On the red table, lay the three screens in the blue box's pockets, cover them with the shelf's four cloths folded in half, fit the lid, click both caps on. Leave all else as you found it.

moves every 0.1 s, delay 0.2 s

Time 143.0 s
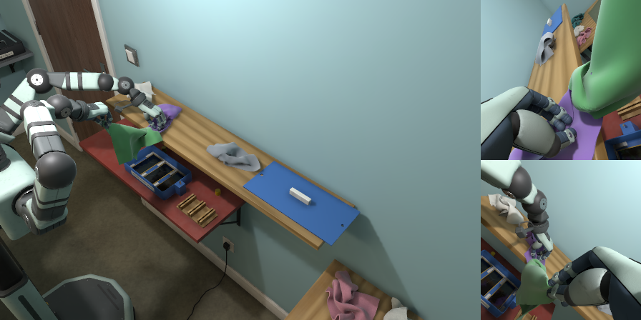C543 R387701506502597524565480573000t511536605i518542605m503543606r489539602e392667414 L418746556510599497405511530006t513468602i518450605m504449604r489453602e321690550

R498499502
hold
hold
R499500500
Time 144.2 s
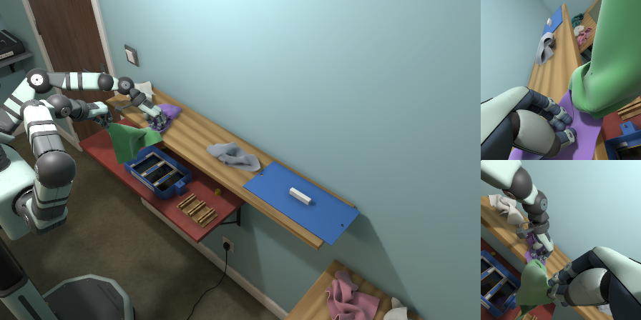C543 R387701506502597524565480573000t511536605i518542605m503543606r489539602e391667415 L418746556510599497405511530006t513468602i518450605m504449605r489453602e321690550

hold
R499499499e504502502
R499499497
R499499496
R498500496
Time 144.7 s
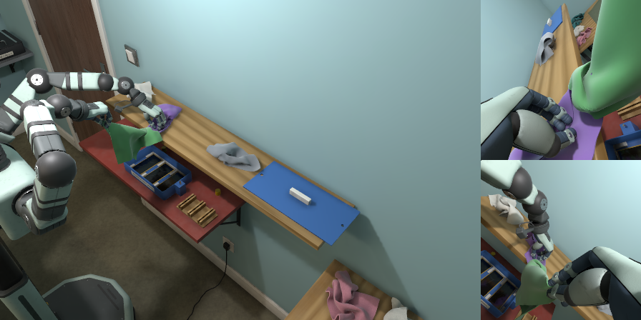C543 R387701506502597524565480573000t511536605i518542605m503543606r489539602e392667415 L418746556510599497405511530006t513468602i518450605m504449605r489453602e321690550

R498500496 L498506500
R499499496
R499498496
R498499495
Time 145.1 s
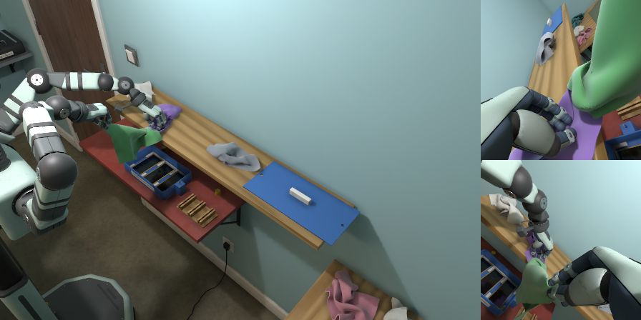C543 R387702505502597524565480573000t511536605i518542605m503543606r489539602e392668414 L418746556510599497405511530006t513468602i518450605m504449605r489453602e321690550

R498499495
R498499496
R498500496
R498500495
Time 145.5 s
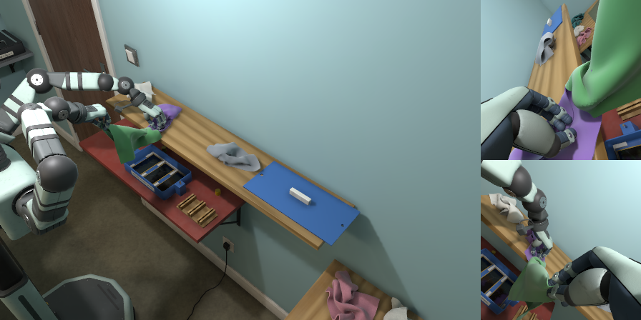C543 R387701503502597524565480573000t511536605i518542605m503543606r489539602e393668412 L418746556510599497405511530006t513468602i518450605m504449605r489453602e321690550

R499499495501500500500
R499498496
R498499496
R498499496
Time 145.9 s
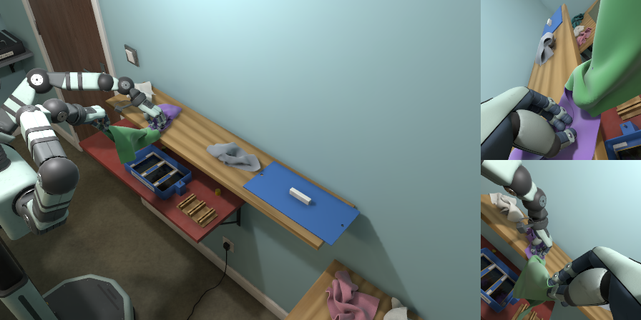C543 R387701501502597525565480573000t511536605i518542605m503543606r489539602e394669411 L418746556510599497405511530006t513468602i518449605m504449605r489453602e321690550

R498499495
R498499495
R498499496
R498499496
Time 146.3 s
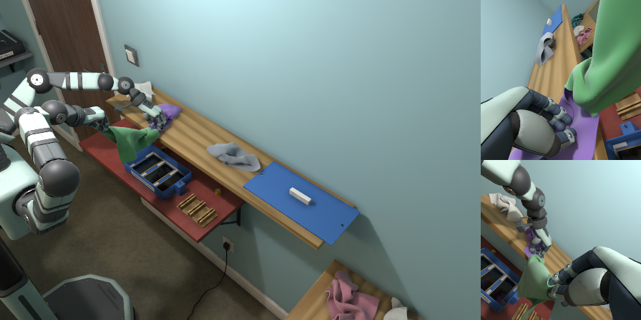C543 R386701499502597525565480573000t511536605i518542605m503543606r489539602e394670410 L418746556510599497405511530006t513468602i518449605m504449605r489453602e321690550

R498499495
R498498495
R498498495
R498499495
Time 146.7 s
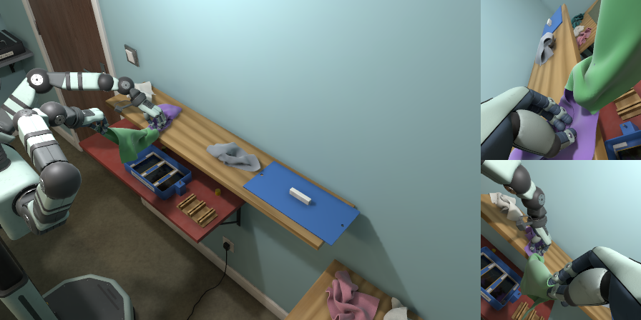C543 R386701497502597525565480573000t511537605i518543606m503543606r489539602e395671409 L418746556510599497405511530006t513468602i518449605m504449605r489453602e321690550

R498499496
hold
hold
Ri497479489
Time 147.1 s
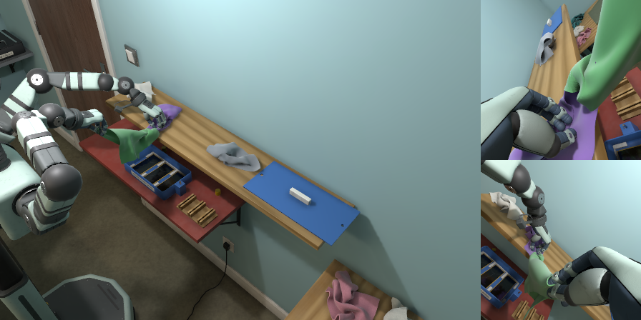C543 R386701496502597525565480573000t511537605i518543606m503543606r489539602e395671408 L418746556510599497405511530007t513468602i518449605m504449605r489453602e321690550

hold
hold
hold
hold
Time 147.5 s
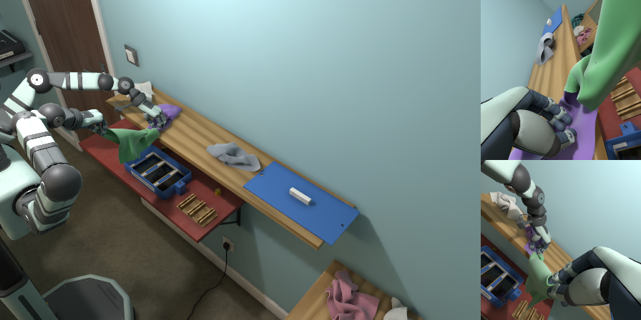C543 R386701496502597525565480573000t511537605i518544606m503543606r489539602e395671408 L418746556510599497405511530007t513468603i518449605m504449605r489453602e321690550

hold
hold
hold
hold
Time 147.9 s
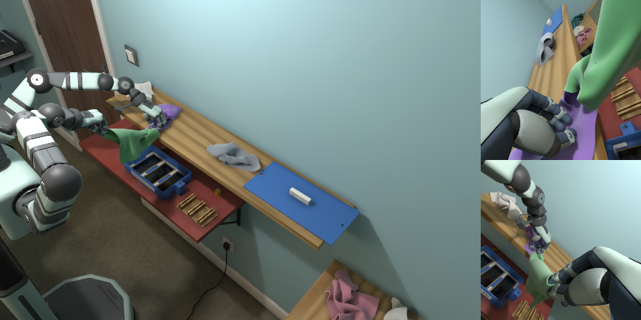C543 R386701495502597525565480573000t511537605i518544606m503543606r489539602e395671408 L418746556510599497405511530007t513468603i518449605m504449605r489453602e321690550

hold
hold
hold
L498507501
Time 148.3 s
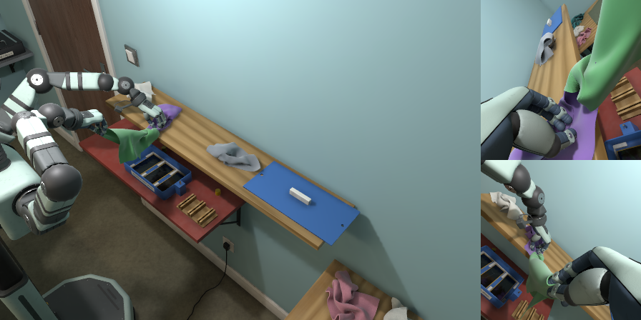C543 R386701495502597525565480573000t511537605i518544606m503543606r489539602e395671408 L418746556510599497405511530007t513468603i518449605m504449605r489453602e321690550

L498508501
L498509501
L499510501
hold
hold
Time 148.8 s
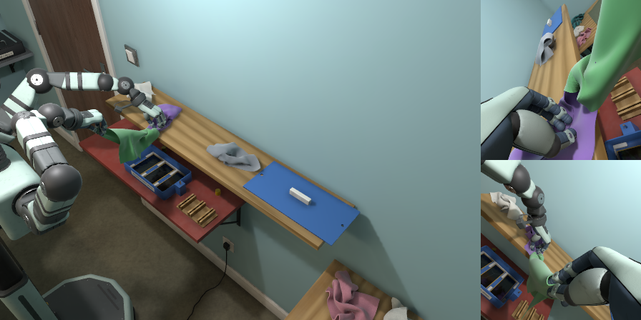C543 R386701495502597525565480573000t511537605i518544606m503543606r489539602e395671408 L418746556510599497405511530007t513468602i518449605m504449605r489453602e321690550

hold
R500499499
R501499497 L499511500
R502499496
R502499496
R502499496
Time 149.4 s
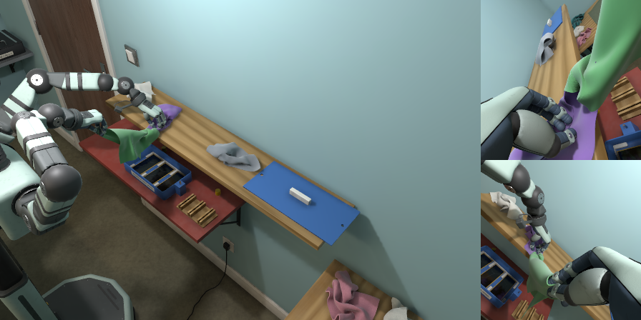C543 R386701495502597525565480573000t511537605i518544606m503543606r489539602e396672408 L418746556510599497405511530007t513468602i518449605m504449605r489453602e321690550

R501499495
R501499495
R502499496
R502499496
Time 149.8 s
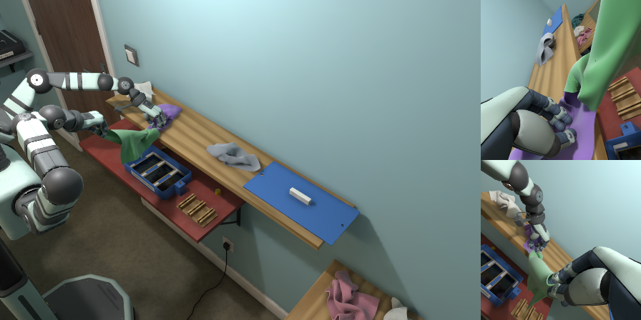C543 R387701493502597525565480573000t511537604i518544606m503543606r489539602e397673407 L418746556510599497405511530007t513468602i518449605m504449605r489453602e321690550

R502499495
R502498495
R502498495
R501499495
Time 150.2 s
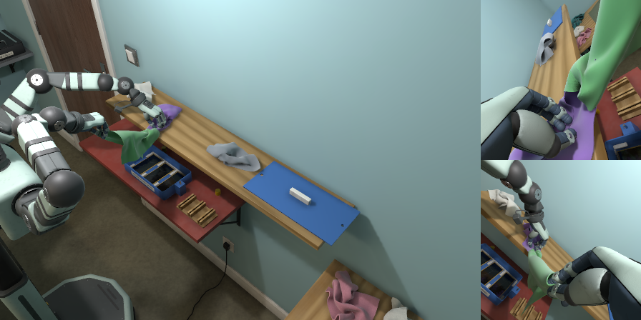C543 R388701492502597525565480573000t511537604i518544606m503543606r489539602e398674405 L418746556510599497405511530007t513468602i518449605m504449605r489453602e321690550

R501500496
R501499497499499500500
R501499497
hold
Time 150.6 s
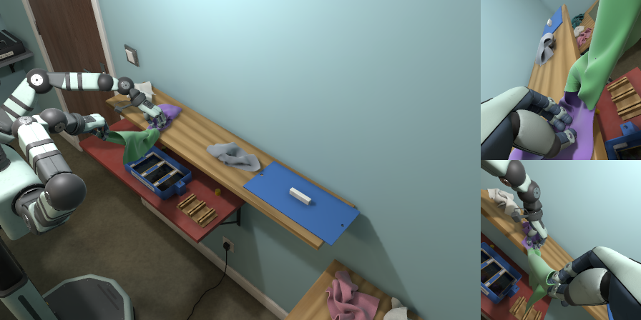C543 R389701490502597525565479573000t511538604i518544606m503543606r489539602e399675404 L418746556510599497405511530007t513468602i518449605m504449605r489453602e321690550

hold
hold
hold
hold
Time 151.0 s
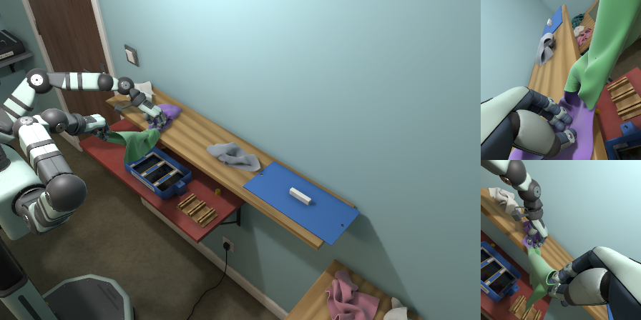C543 R390702490502597525564480574000t511538604i518544606m503543606r489539602e399676404 L418746556510599497405511530007t513469602i518449605m504449605r489453602e321690550

hold
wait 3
R501499498
R503500497501499500500
R504500496
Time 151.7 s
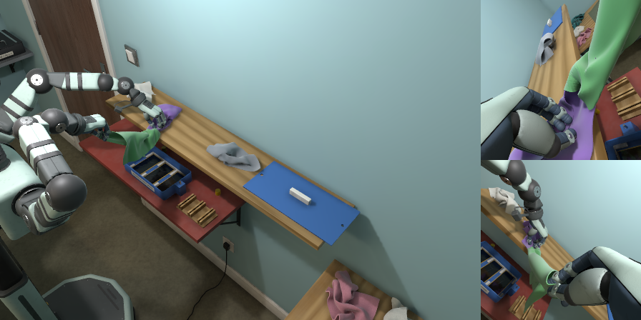C543 R390702490502597525564480574000t511538604i518544606m503543606r489539602e399676404 L418746556510599497405511530007t513469602i518449605m504449605r489453602e321690550

R504500495501498501500
R504500496501498501500
R505500496501498500500
R504500496501498500500
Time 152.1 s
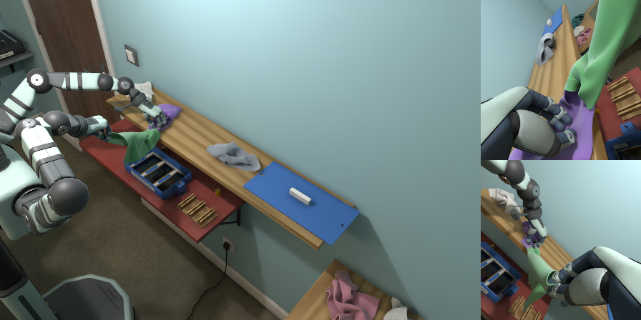C543 R391702489501597526563479575000t511538604i518544606m503543606r489539602e401678402 L418746556510599497405511530007t513469602i518449605m504449605r489453602e321690550

R504500496501498500500
R504499496501498500500
R504499496
R504500496501498501500
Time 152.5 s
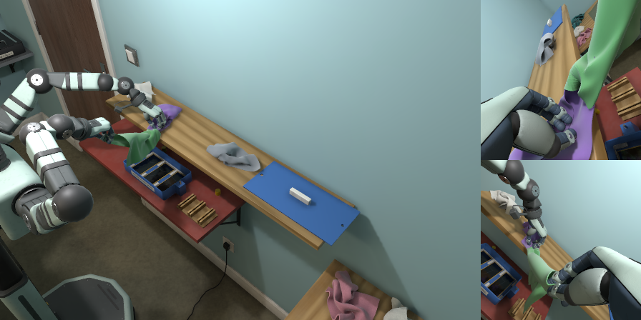C543 R394703487500596527561478576000t511538604i518544606m503543606r489539602e403681400 L418746556510599497405511530007t513469602i518449605m504449605r489453602e321690550

R504500496
R505500496501498500500
R505500496501498500500 L498511501
R504500496501498500500
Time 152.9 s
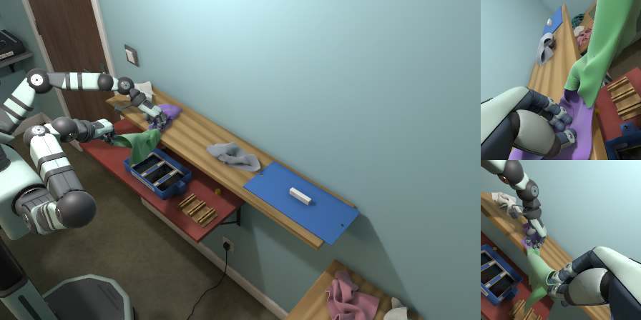C543 R395703486499596529560478577000t511538604i518544606m503543606r489539602e405684398 L418746556510599497405511530007t513469602i518449605m504449605r489453602e321690550

R504500496501498500500
R504500496
R504500496501499501500
R504500496501498501500
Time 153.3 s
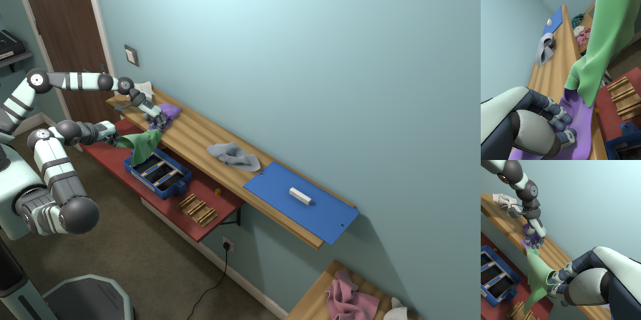C543 R398704485498595530558476578000t511538604i518544606m503543606r489539602e406688396 L418746556510599497405511530007t513468602i518449605m504449605r489453602e321690550

R504500496501498500500
R504500496501498500500t506532481
R504500496501498500500
R504499496501498500500
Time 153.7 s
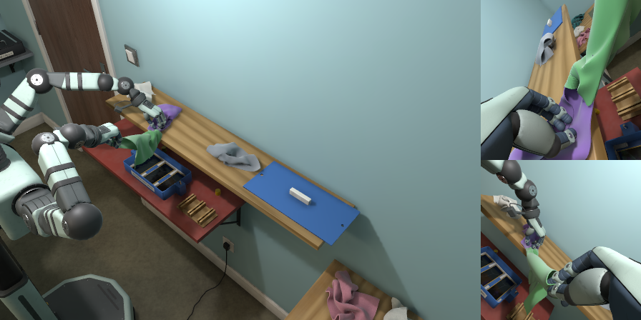C543 R400704484497595532556475579000t511538604i518544606m503543606r489539602e408691394 L418746556510599497405511530007t513468602i518449605m504449605r489453602e321690550

R504499496
R504500496501498501500
R504500496
R504499496501498500500
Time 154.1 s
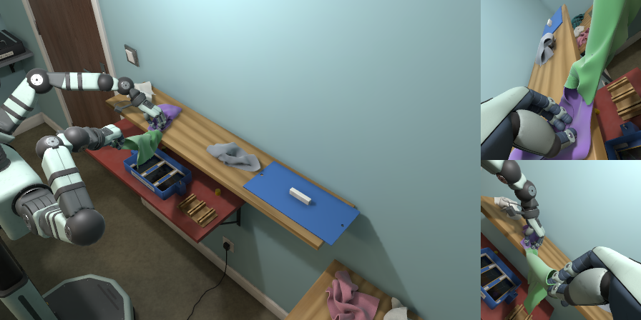C543 R402705482496594533554474580000t511538604i518544606m503543606r489539602e409694392 L418746556510599497405511530007t513468602i518449605m504449605r489453602e321690551

R504499496
R504499495501499500500
R504499495501499500500
R504499495501499500500
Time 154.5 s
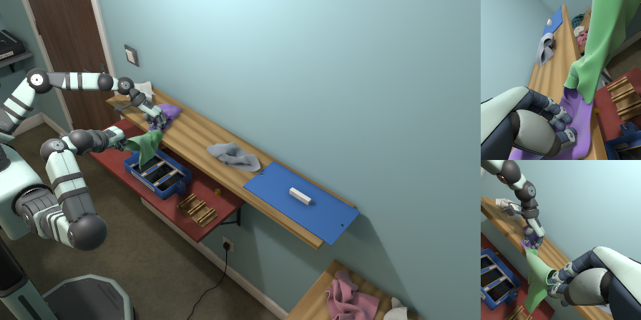C543 R404705481495594534552473581000t511538604i518544606m503543606r489539602e410697391 L418746556510599497405511530007t514468602i518449605m504449605r489453602e321690551

R504498496501498500500
R504498496
R504499495500499501500
R504499495501499501500e504507500
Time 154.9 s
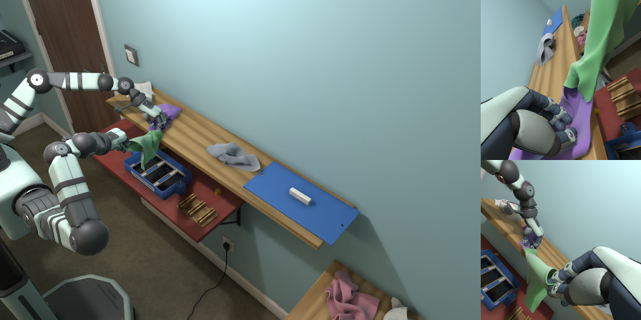C543 R406706480494593536551472581000t511538604i518545606m503543606r489539602e411701389 L418746556510599497405511530007t514468602i518449605m504449605r489453602e321690551

R504499495501498500500e505508501
R504499495e504507501
R503498495501499500500
R503498496501499500500
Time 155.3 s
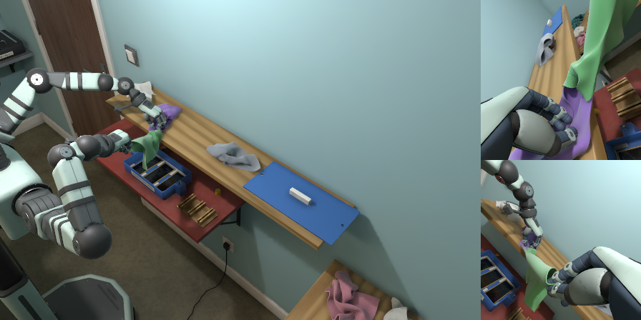C543 R408706478493593536549472582000t511538604i518545606m503543606r489539602e412704389 L418746556511599497405511530006t515468602i518449605m504449605r489453602e321690551

R504498495
R504499495500498500500
R503498495501498500500
R504498495
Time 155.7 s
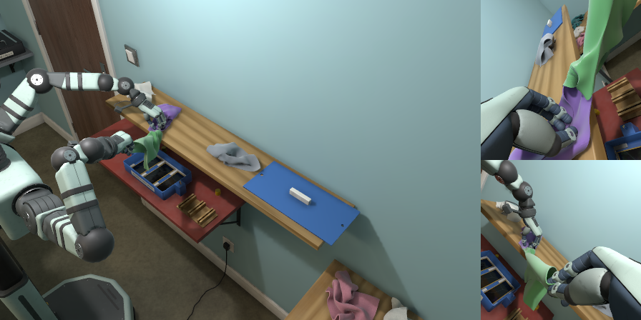C543 R410706477492592537548471582000t511538604i519545606m503543606r489539602e413706388 L418746555511599497405511530006t516468602i518449605m504449605r489453602e321690551

R504498495501499501500
R504498495
R504498495500498500500
R503499495501498500500
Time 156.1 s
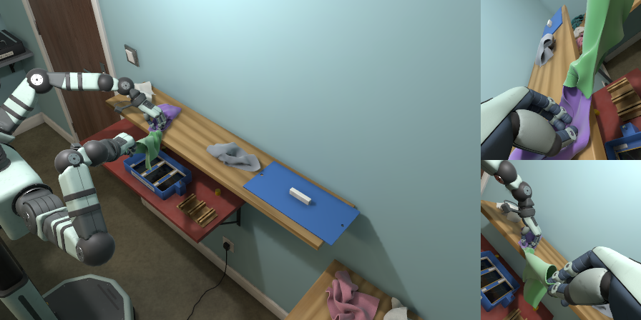C543 R412707476491592538547470583000t512539604i519545606m503543606r489539602e413709387 L418746555511599496405511530006t516468602i518449605m504449604r489453602e321690551

R503498495
R504498495501499500500
R504498495
R504498494501499500500
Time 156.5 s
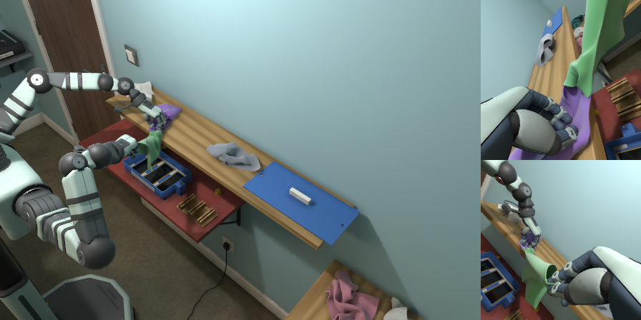C543 R414707474490592539545469584000t512539604i519546607m503544606r489539602e413711386 L418746555511599496405511530006t517467602i518449605m504449604r489453602e321690551

R504497494501498500500
R504497495
R499500500500500500500
hold
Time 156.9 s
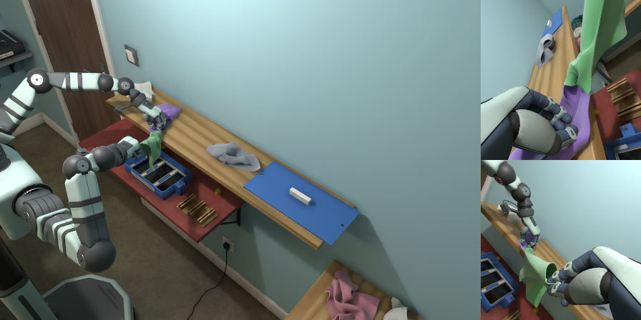C543 R416707473489591540543468584000t512539604i519546607m503544606r489539602e413713386 L418746555511599496405511531006t517467602i518448605m504449604r489453602e321690551

hold
hold
hold
hold
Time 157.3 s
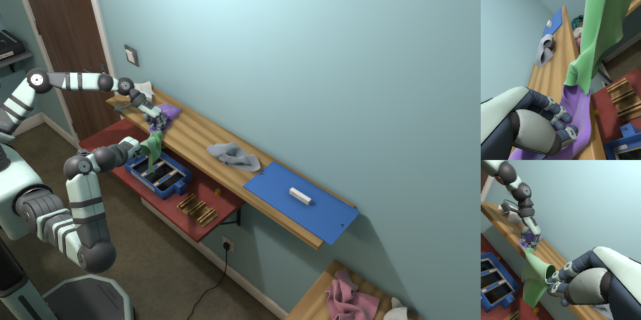C543 R416708473489591540543468584000t512539604i519546607m503544606r489539602e413714385 L418746555511599496405511531006t517467602i518448605m504449604r489453602e321690551

R499497499
hold
hold
hold
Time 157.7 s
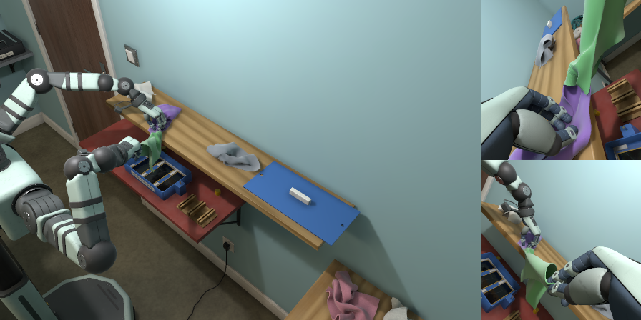C543 R416708473489591540543468584000t512539604i519546607m503544606r489539602e413714386 L418746555511599496405511531006t517467602i518448605m504449604r489453602e321690551

hold
hold
hold
hold
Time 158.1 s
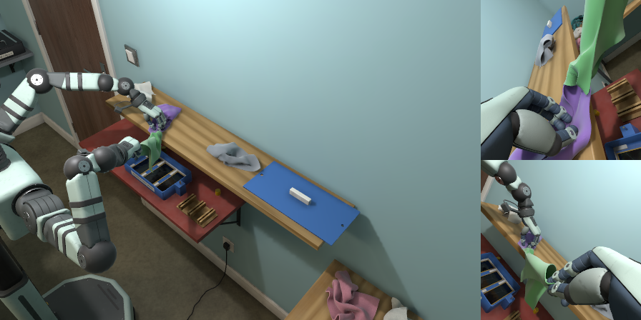C543 R416708473489591540543468584000t512539604i519546607m503544606r489539602e413714386 L418746555511599496405511531006t517467602i518448605m504449604r489453602e321690551

hold
hold
hold
hold
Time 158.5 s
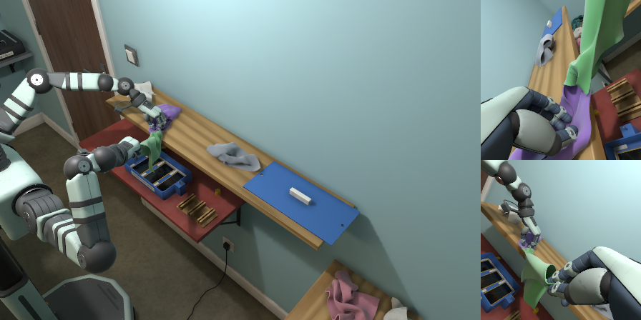C543 R416708473489591540543468584000t512539604i519546607m503544606r489539602e413714386 L418746555511599496405511531006t517467602i518448605m504449604r489453602e321690551

hold
hold
hold
hold
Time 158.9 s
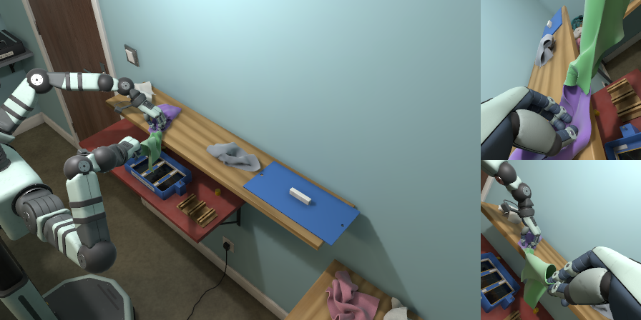C543 R416708473489591540543468584000t512539604i519546607m503544606r489539602e413714386 L418746555511599496405511531006t517467602i518448605m504449604r489453602e321690551

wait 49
Lt496503501i500501499m500500501
Lt497493498i499507498m500503499
Lt499483492i499513495m500506497
Lt500477488i499517493m500508497
L497511504
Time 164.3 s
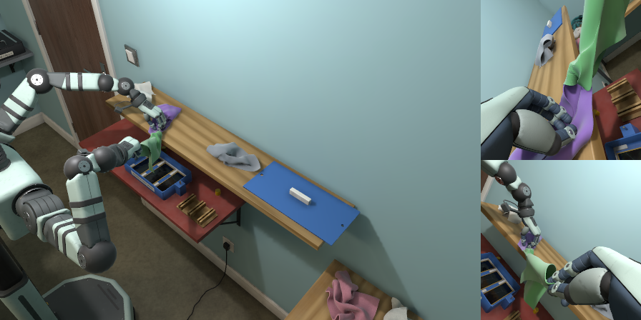C543 R416708473489591540543468584000t512539604i519546607m503544606r489539602e413714386 L418746555511599496405511531001t515464601i518449604m504450604r489454602e321690551

Lt501487493m500505498
Li498515495m500504499r500501501
Lt502488493i498515494m500504499
R499500500 L499500501500500500500t499512507i500495502m500498503r500502500
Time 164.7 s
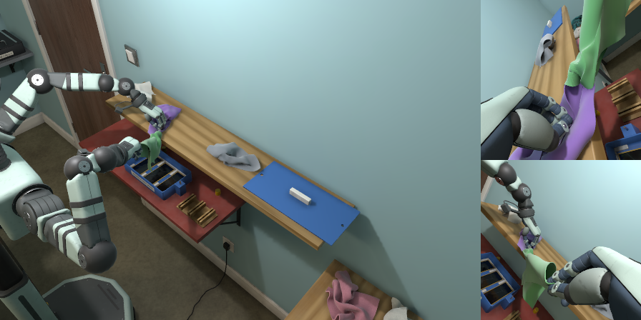C543 R416708473489591540544468584000t512539604i519546607m503544606r489539602e413713386 L419746555511599496405512531000t514455598i518452603m504455602r490454601e321690551

Lt499510507m500500503r500505500
Lt500509506m500501502r500505500
Lt499502502m500503501r500505500
Lt499498501m500504501
